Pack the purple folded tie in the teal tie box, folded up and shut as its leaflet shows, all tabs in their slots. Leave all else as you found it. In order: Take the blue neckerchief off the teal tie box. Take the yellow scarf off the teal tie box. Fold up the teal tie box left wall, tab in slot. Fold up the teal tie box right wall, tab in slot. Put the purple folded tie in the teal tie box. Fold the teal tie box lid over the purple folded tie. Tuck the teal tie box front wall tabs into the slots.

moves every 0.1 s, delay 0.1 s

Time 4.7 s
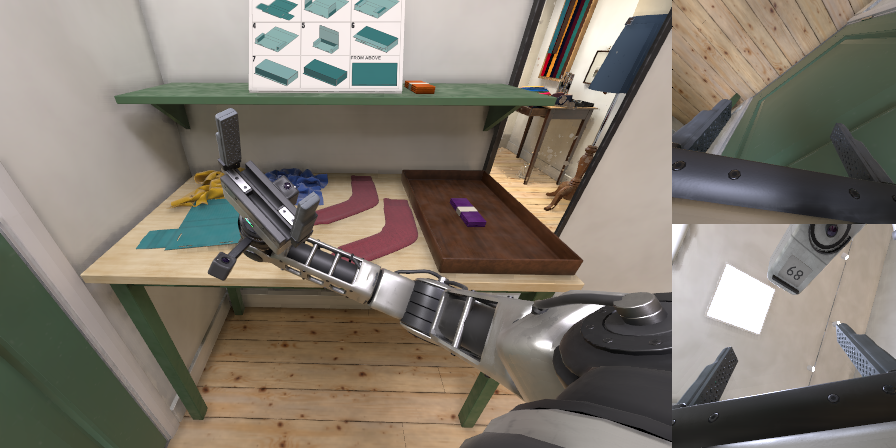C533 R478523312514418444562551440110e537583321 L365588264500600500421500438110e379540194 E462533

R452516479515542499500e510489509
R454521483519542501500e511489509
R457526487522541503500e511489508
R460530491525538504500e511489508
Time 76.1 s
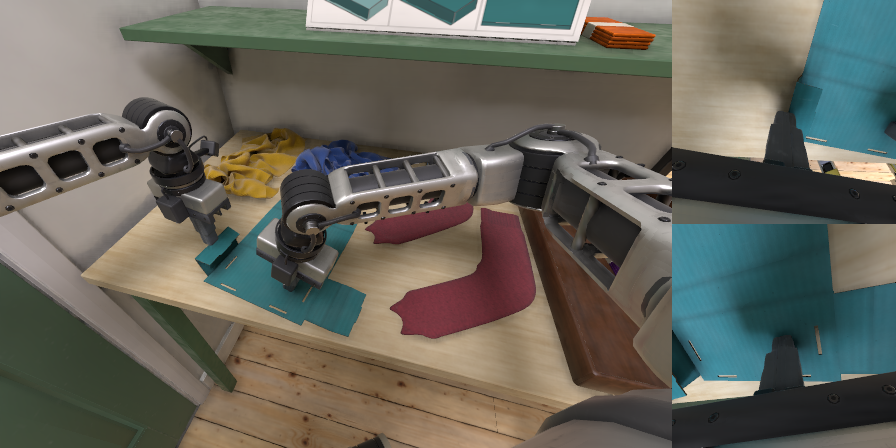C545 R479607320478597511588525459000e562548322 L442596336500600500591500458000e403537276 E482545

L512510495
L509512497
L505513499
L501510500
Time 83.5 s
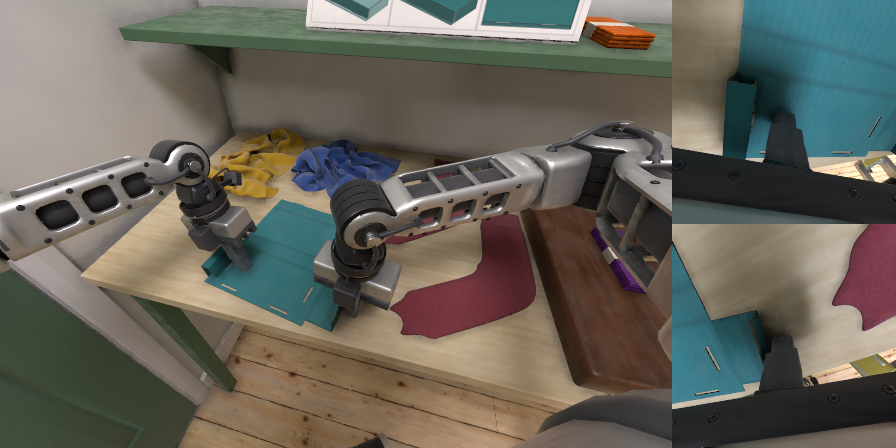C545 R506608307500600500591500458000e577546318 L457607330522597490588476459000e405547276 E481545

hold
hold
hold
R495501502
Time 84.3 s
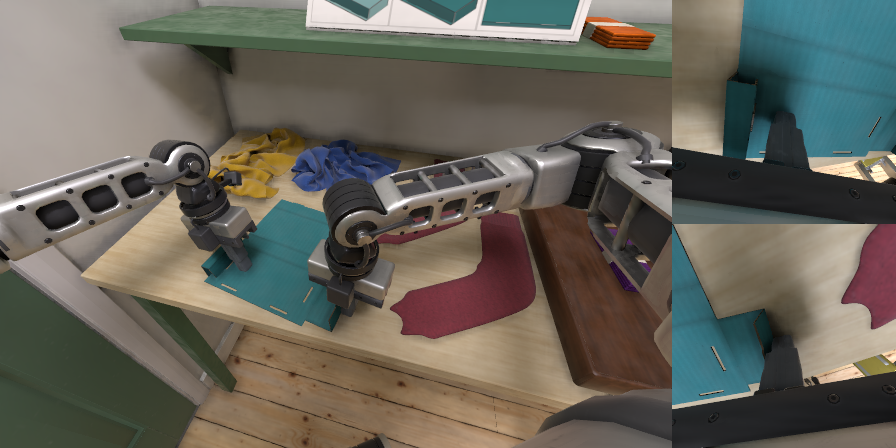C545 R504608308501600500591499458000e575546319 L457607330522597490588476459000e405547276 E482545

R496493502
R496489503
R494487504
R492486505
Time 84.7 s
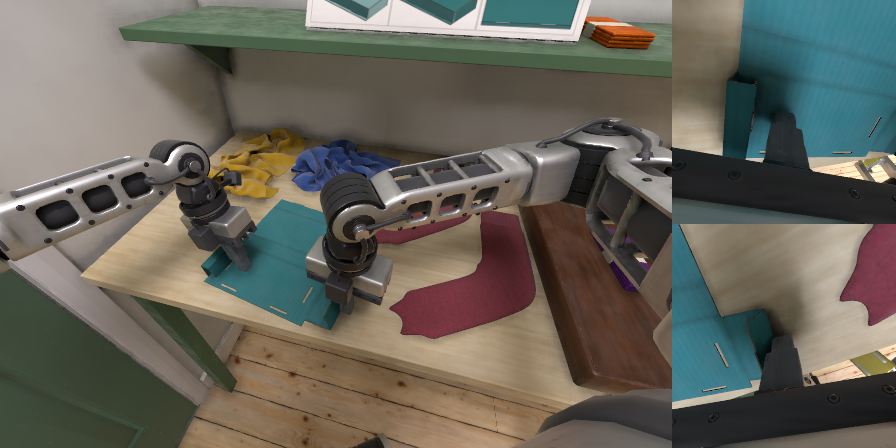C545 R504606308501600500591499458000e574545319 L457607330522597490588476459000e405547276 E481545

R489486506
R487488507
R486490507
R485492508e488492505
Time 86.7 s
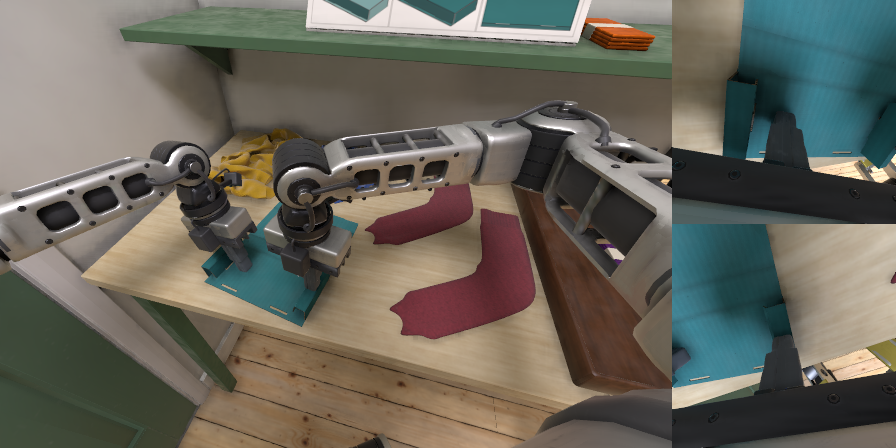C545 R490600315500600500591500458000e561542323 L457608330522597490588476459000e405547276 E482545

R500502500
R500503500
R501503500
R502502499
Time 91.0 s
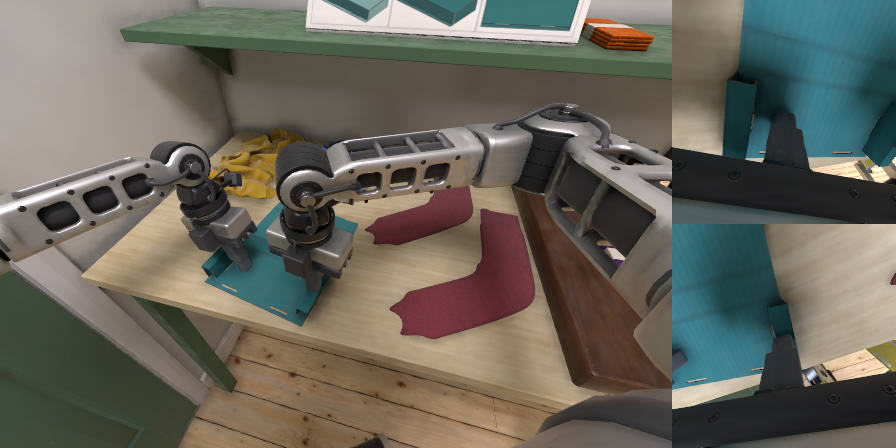C545 R490600315500600500591500458000e562543323 L457608330522597490588476459000e405547276 E481545

R500496500
hold
hold
L501497499
L500486500500500501500
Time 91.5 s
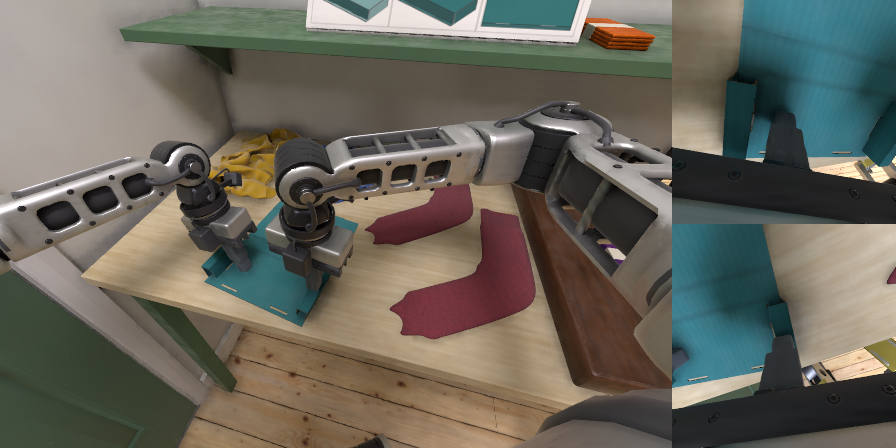C545 R490599315500600500591500458000e562542323 L457608330522597490588476459000e405547276 E482545

L500475501502500503500
L497472502503500507500
R499500501 L481483509506500514500
R498501502 L466496516508500517500
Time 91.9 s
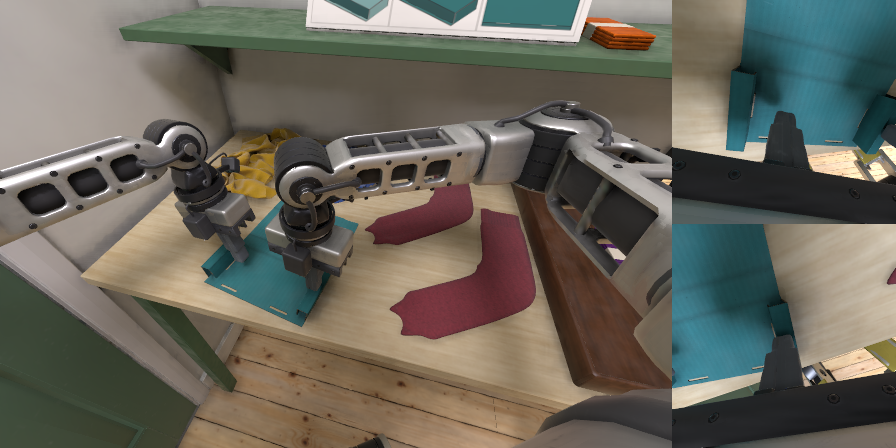C545 R490599314500600500591500458000e562542323 L456599330517598492589481459000e404542276 E481545

R498502501 L473504512505500512500
R499503500 L490508504
R500505500 L500509500
R500506500 L501508500
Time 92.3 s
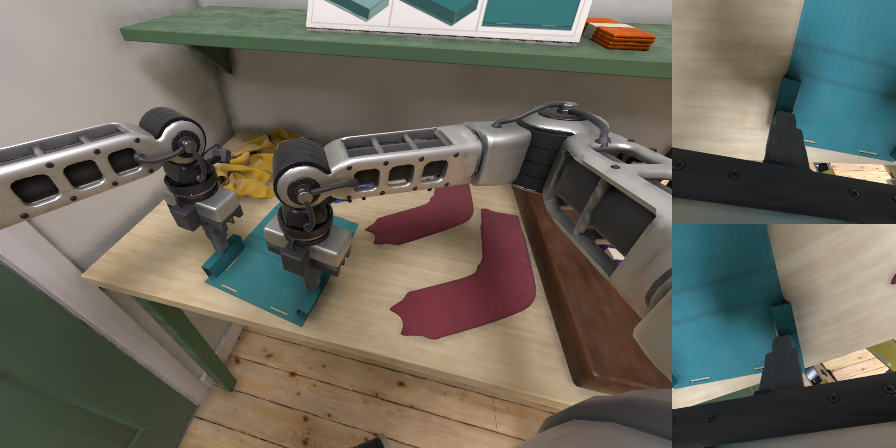C545 R490600315500600500591500458000e561542323 L447599334500600499591500458000e404538277 E482545

R498505501 L501505500
R497505501 L502505499
R496504502 L503505499
R494504502 L504505499
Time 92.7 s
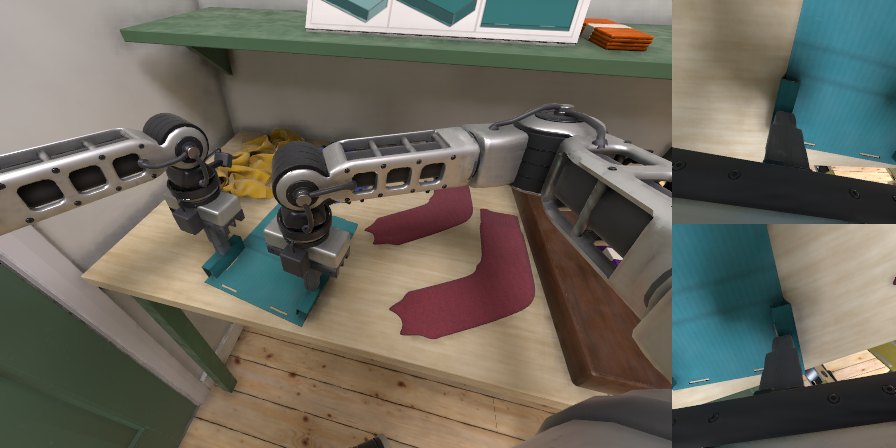C545 R489601315500600500591500458000e561543323 L447600334500600500591500458000e404539277 E481545

R495504502 L503504499
R497502501 L502502500
R499499500 L501498500
R500494500 L501493500
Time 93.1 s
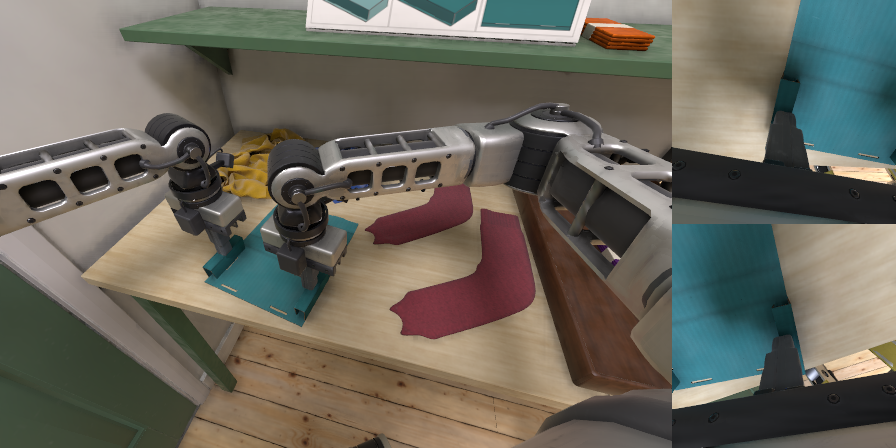C545 R488600316501600500591500458000e560543323 L448600334500600500591500458000e405539277 E482545

R500486500 L500486500
R500482500 L500482500
R500488500 L500488500
hold
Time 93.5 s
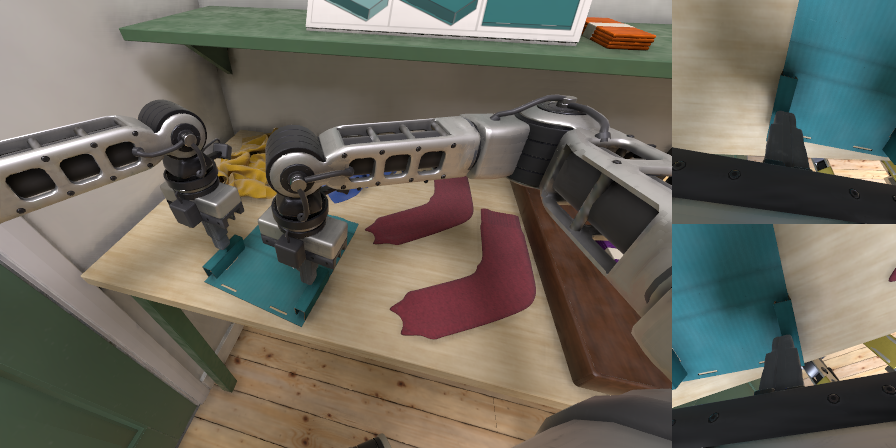C545 R488595315500600500591500458000e560540323 L448595334500600499591500458000e404536277 E481545

hold
hold
R513492502501500500540 L494498499502492499500
R529486504501499500540 L489497497503483498500
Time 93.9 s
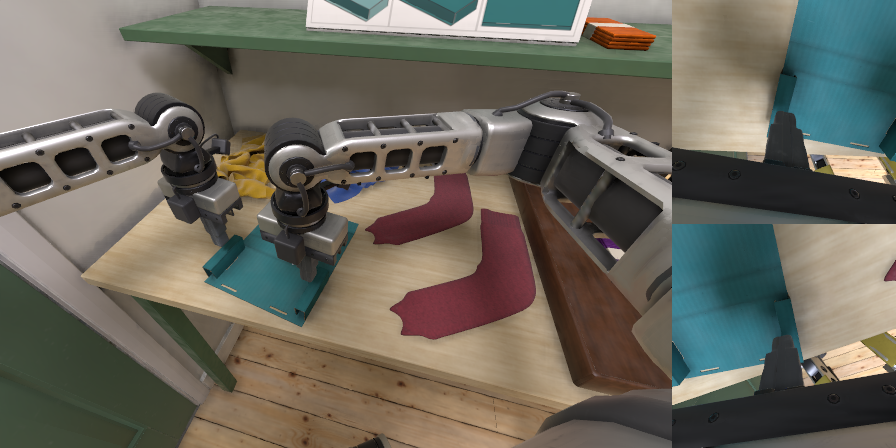C545 R489594315500600500591500458000e560540323 L448594334500600500591499459000e404536277 E481545

R546489506502498499540 L485497496504476497500
R558497508502497499540 L482499496505472496500
R564500509503497499540e562492475 L480500496505471495500
R564501508503497499517 L480500495505471495500e480502481
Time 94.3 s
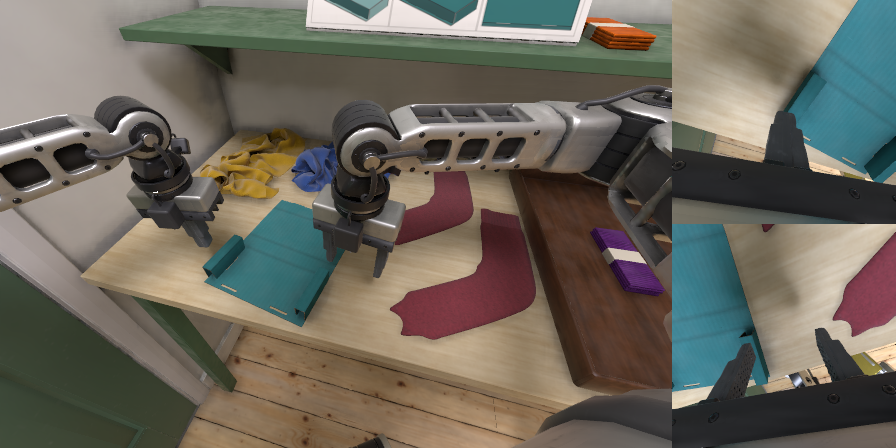C545 R510590318500600503592501461079e578537319 L440593332504600507600496495000e397536271 E482545

R564500508502497499500 L480500495504470494500e481500480
R564500509502497499500 L481499495504470493500e482501479
R565501509503497498500 L481501495503470493500e484504480
R564500508503497498500 L480500496503471492500e484504478
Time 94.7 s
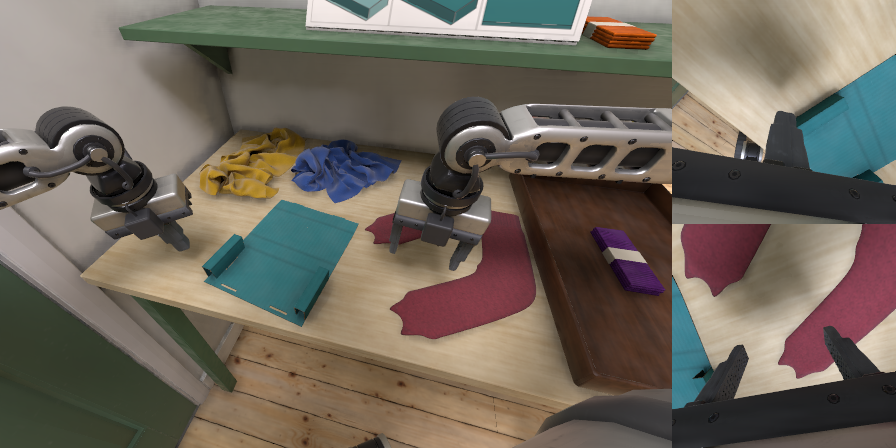C545 R538590322501600508594502465084e604534302 L432593330508598517591486538000e388537262 E481545

R564500508502498499500 L480499496503471491500e485503478
R564500509502498499500 L480500495503471491500
R564500509503497498500 L482500495502473491500
R564500509503497498500 L484500496502476491500
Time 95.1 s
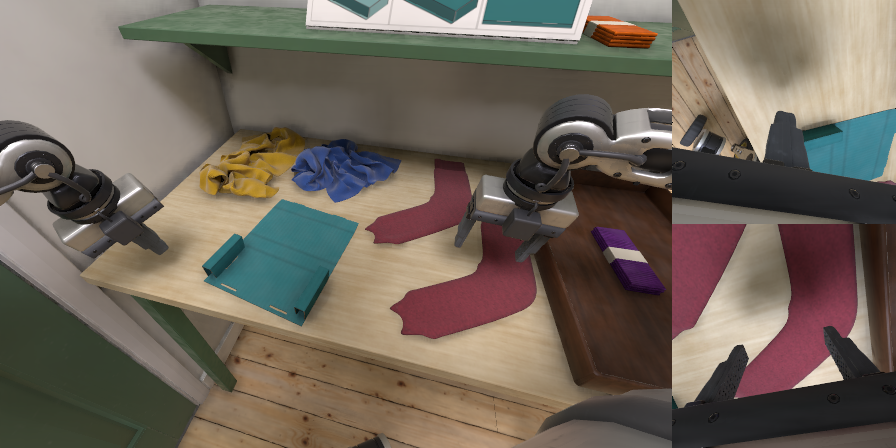C545 R569590326502599512595502470084e622531272 L422592328512596526560472575000e380539250 E481545

R564501509503497499500 L487500498501481492500
R564500509503497499500 L490501498500486494500
R564500509503497498500 L495500499500493497500
R564500509503497498500e502501478
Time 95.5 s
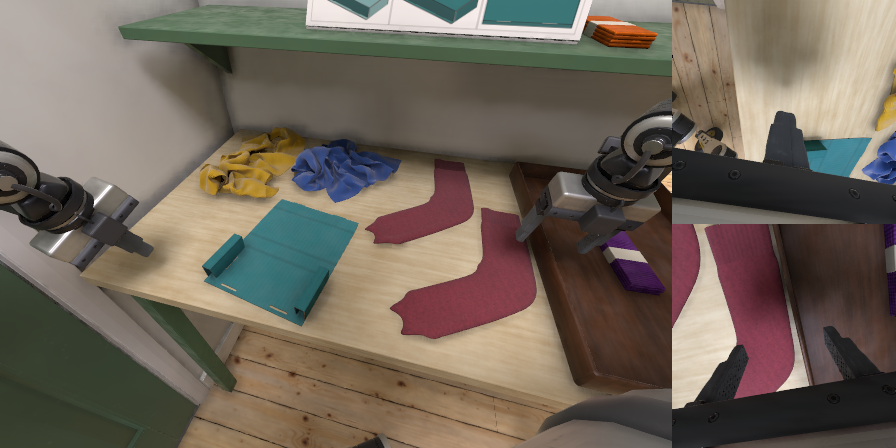C545 R594590330503599516596502473084e625529258 L418592327515594530540466585000e378540246 E481545

R564500509503497498500 L500500500
R563500508503497499500
R559501507502497499500
R551503507502498498500
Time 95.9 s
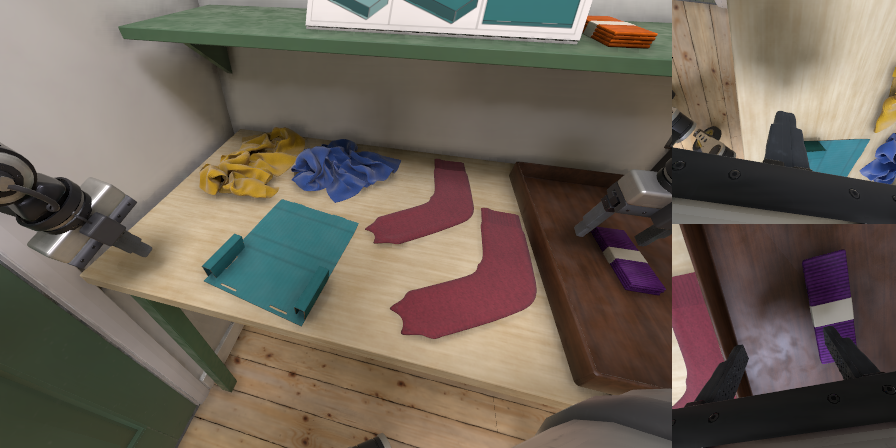C545 R621590333503598520597501478084e625529251 L418592327515594530540466585000e378540246 E482545

R534511506502498498500
R518517503e500503502
R507513501e500503501
Re500501499
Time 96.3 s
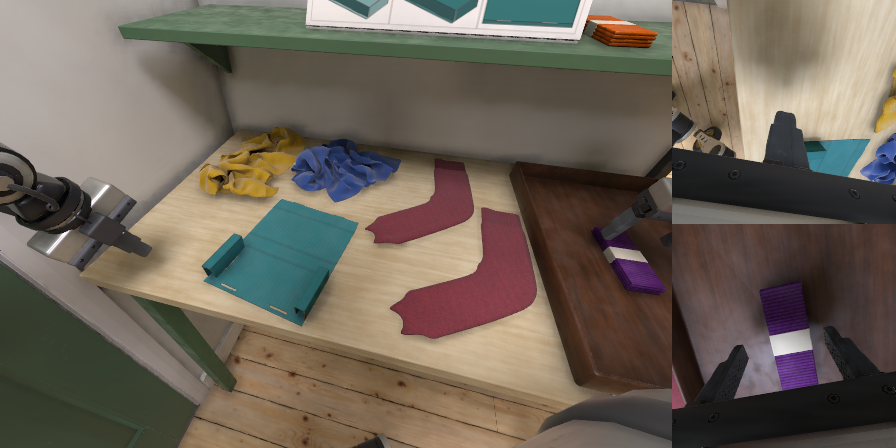C545 R635595335504597522598500480084e625529252 L418592327515594530540466585000e378539246 E482545

hold
hold
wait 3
R500499500
hold
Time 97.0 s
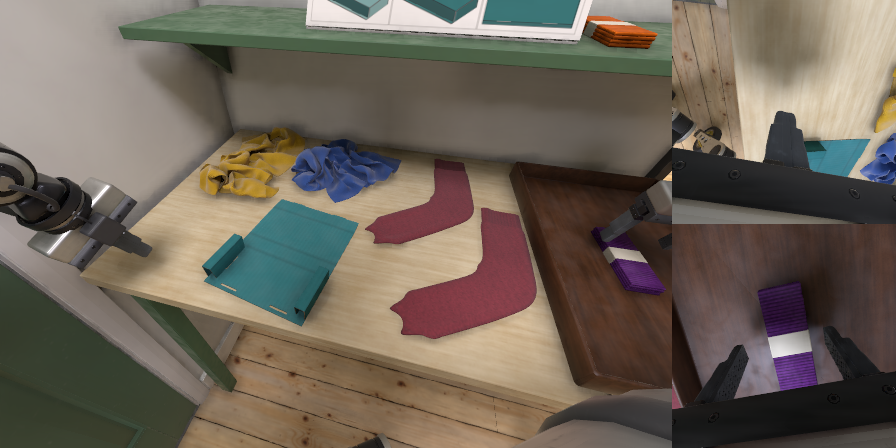C545 R635595335505597522598500480084e625530252 L418592327515594530540466585000e378540246 E482545

hold
hold
R500507497500501500500
R501513494
R501516494500501500500
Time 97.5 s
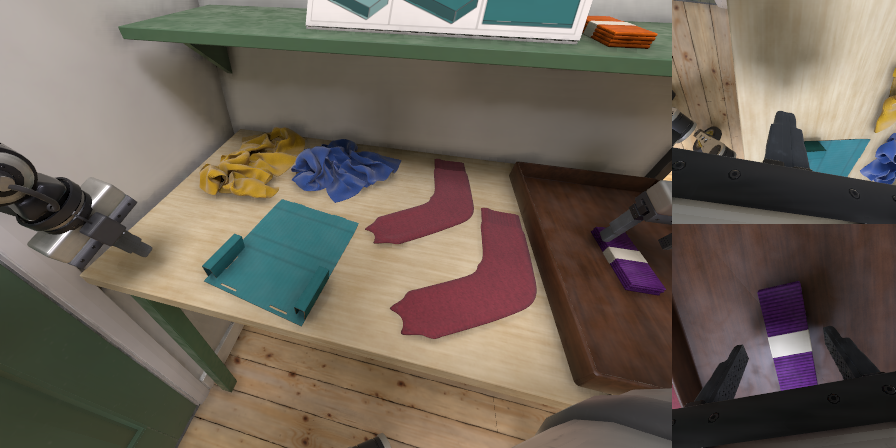C545 R635597334505597522598500479084e626529251 L418592327515594530540466585000e378540246 E482545

R500516496500501500500
R500515499
R500512500
R500506500
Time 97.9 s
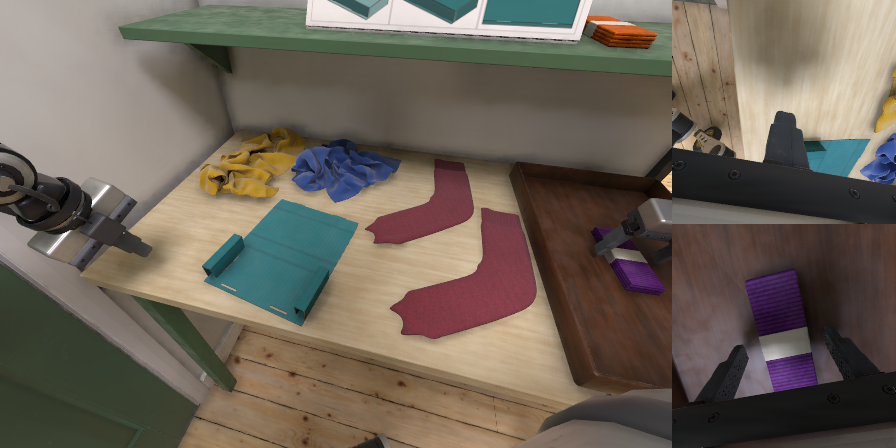C545 R635603333505597522598500478084e625529252 L418592327515594530540466585000e378540246 E482545

R500502500
R500500500
hold
R500500500500500500460
R500500500500500500460
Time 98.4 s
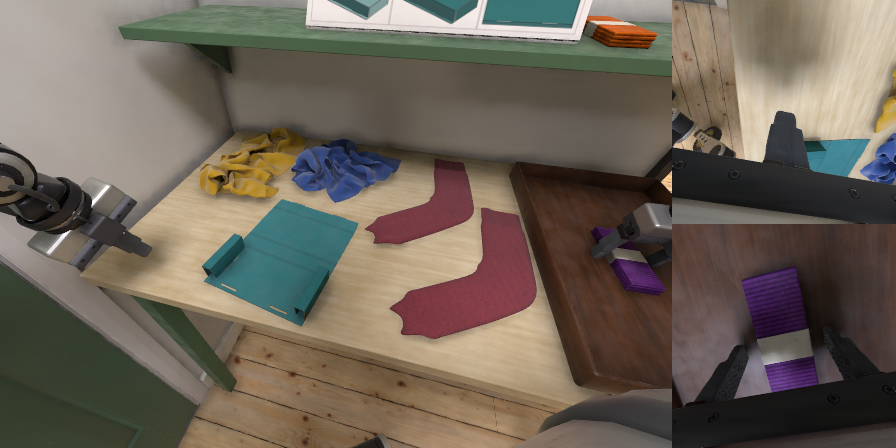C545 R635605333505597522598500478084e625529252 L418592327515594530540466585000e378540246 E482545

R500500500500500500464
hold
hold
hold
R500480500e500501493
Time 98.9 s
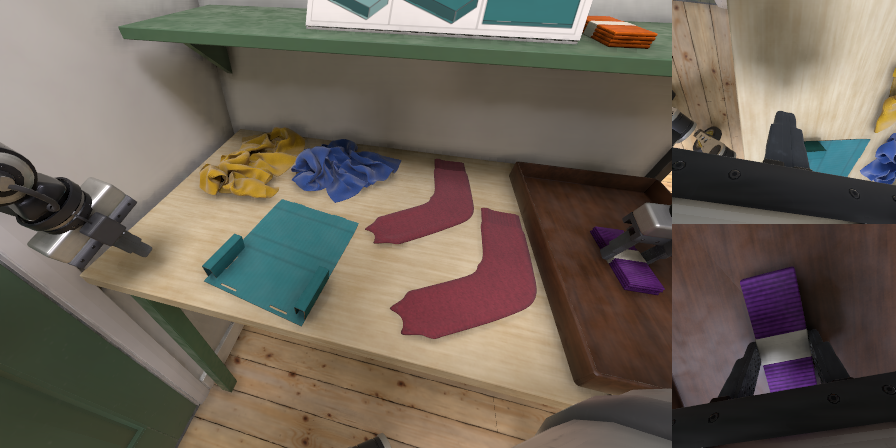C545 R635605333505597522598500478051e625529252 L418592327515594530540466585000e378540246 E482545

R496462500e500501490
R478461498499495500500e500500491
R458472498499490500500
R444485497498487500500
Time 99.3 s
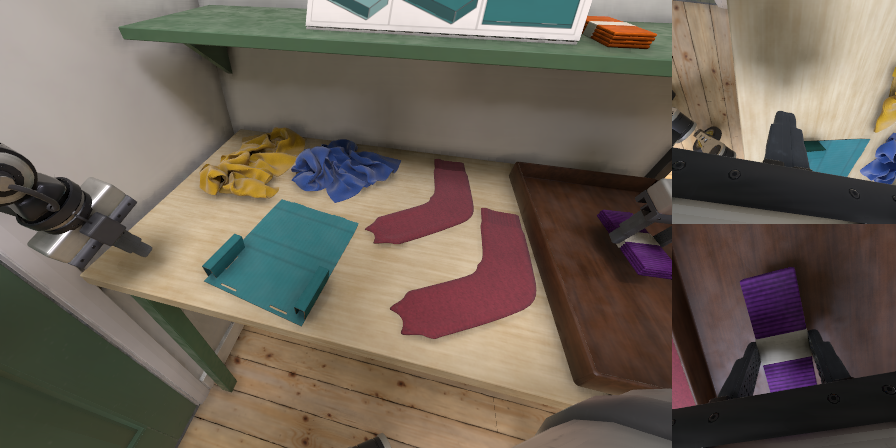C545 R628591332504598522599500483052e625530249 L418592327515594530540466585000e378540246 E482545

R437496496498485500500
R434500497498484500500e500503514
R433500496498485500500
R433500496498485501500
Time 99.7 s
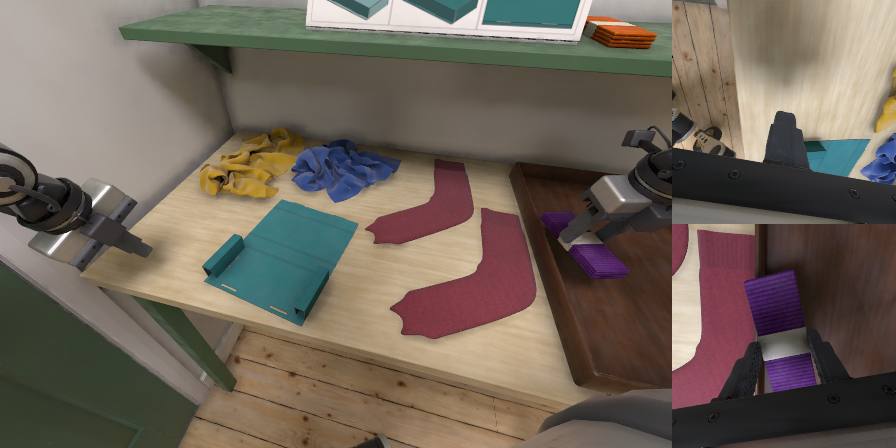C545 R598589331500598520600498508051e625529253 L418592327515594530540467585000e378540246 E481545

R434501496498484501500
R434500497499484501500
R434500497500485501500
R434500496499485501500
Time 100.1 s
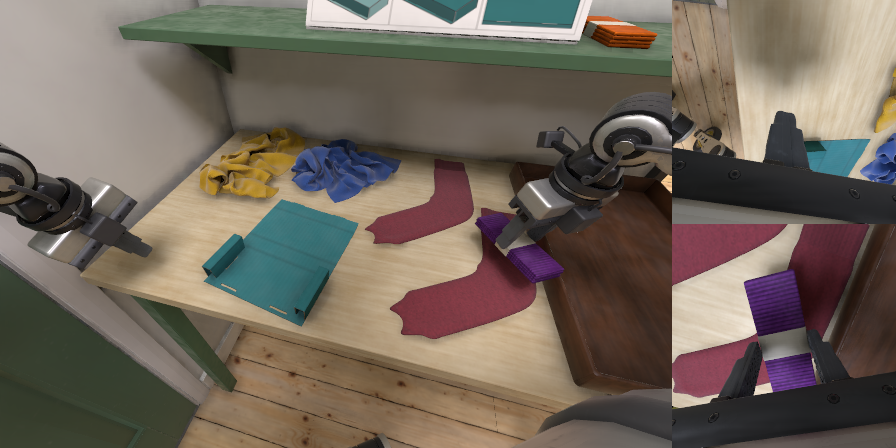C545 R569589329495598517595499530051e623530269 L418592327515594530540466585000e378540246 E481545

R434500496499484501500
R434500496500484500500
R434500496500485501500e469506554
R434500496500485501500e462503553
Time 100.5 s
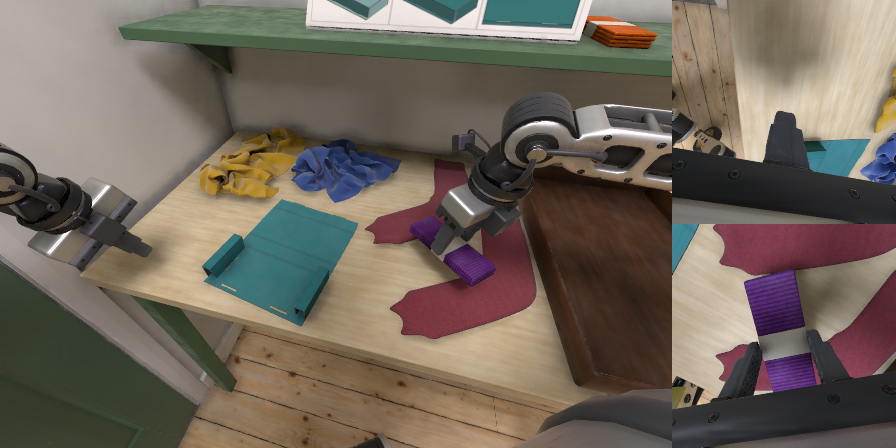C545 R540589327491598515586500552051e612534292 L418592327515594530540466585000e378540246 E481545

R434499497501484501500e456503550
R434499496501484501500e450503546
R434499496500485502500
R434499496500485502500
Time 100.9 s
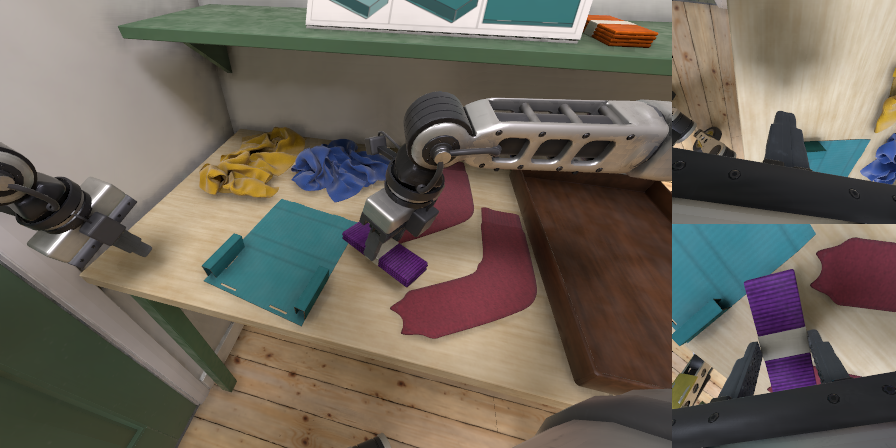C545 R511588326487598513571501570051e591534313 L418592327515594530540467585000e378539246 E481545

R434500496501484502500
R434500497502484502500
R435500497502485502500
R440502497502486501500
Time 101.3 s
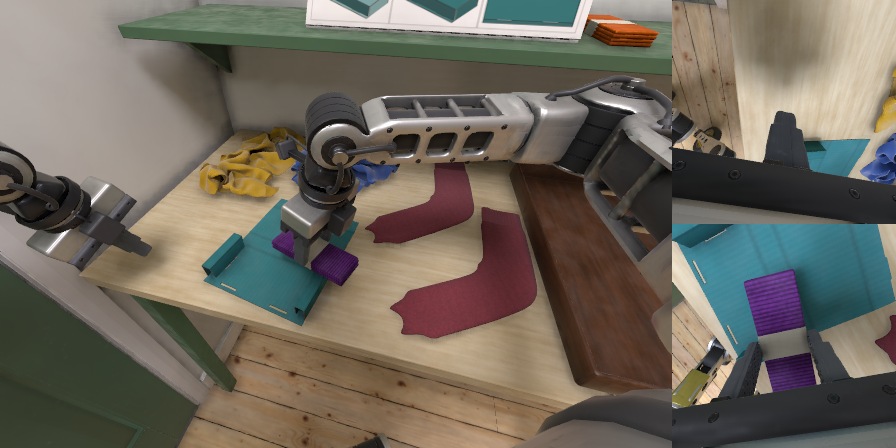C545 R483588324482598511553500585051e565536323 L418592327515594530540466585000e378539246 E482545

R448506497501488501500
R467515498501492502500
R486522500e489509499
R498516501
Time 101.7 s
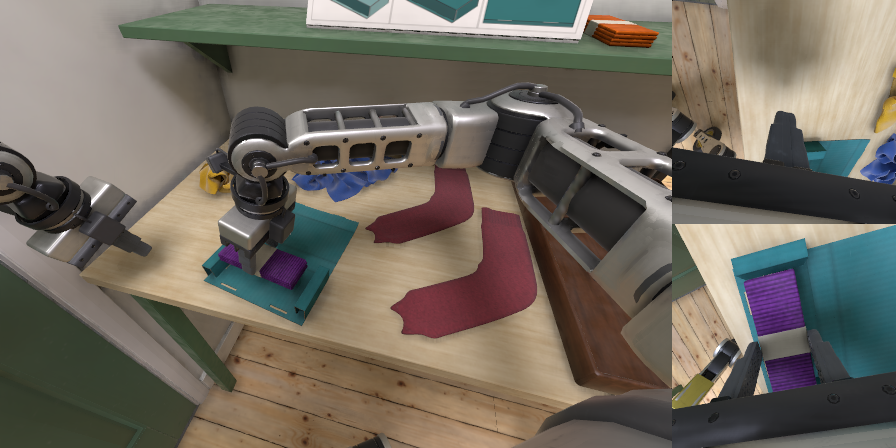C545 R468593323480597510542500591051e551538324 L418592327515594530540466585000e378539246 E482545

R501506501
hold
hold
R499506500
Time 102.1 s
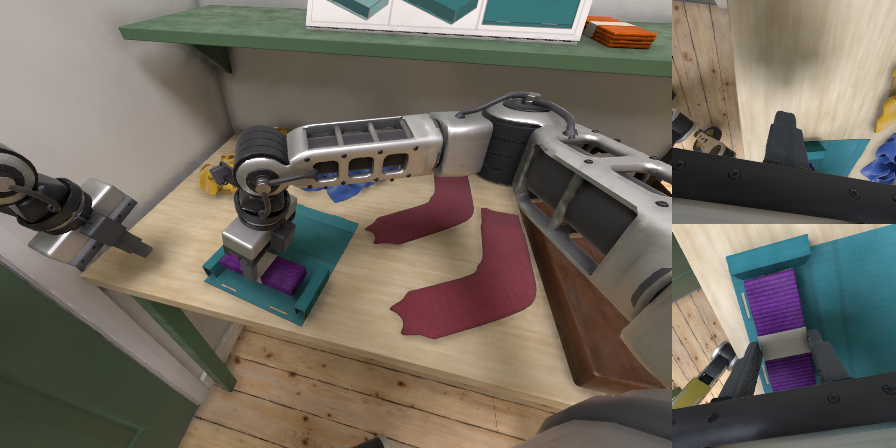C545 R468596323479597510542500591051e551540324 L418592327515594530540466585000e378540246 E482545

R497512500
R497516500
R499516500
R500514499
